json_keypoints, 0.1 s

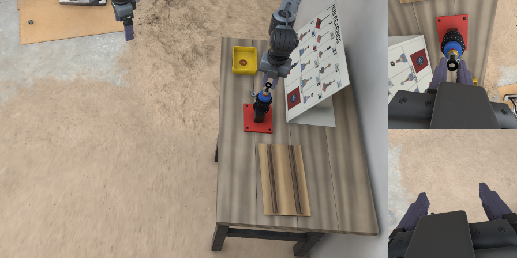R 579 -93 1096, 0 0 -100, 36 93 0, 94. L 359 405 1040, -1 -1 -100, 44 -90 0, 21. Base. Camera 1227 814 2153, -41 -35 -84, -70 72 5
{"right": {"points": [578.6, -93.0, 1216.5, 558.3, -146.3, 1096.5, 599.3, -39.9, 1096.5]}, "left": {"points": [359.9, 406.0, 1160.0, 368.3, 386.6, 1040.0, 350.1, 423.8, 1039.9]}, "base": [0.0, 0.0, 0.000]}

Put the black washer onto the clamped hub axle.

{"right": {"points": [578.4, -93.1, 1216.3, 558.0, -146.4, 1096.3, 599.0, -40.0, 1096.3]}, "left": {"points": [361.0, 406.1, 1157.9, 365.5, 396.8, 1037.9, 356.5, 414.9, 1037.9]}, "base": [0.1, 0.0, 0.000]}
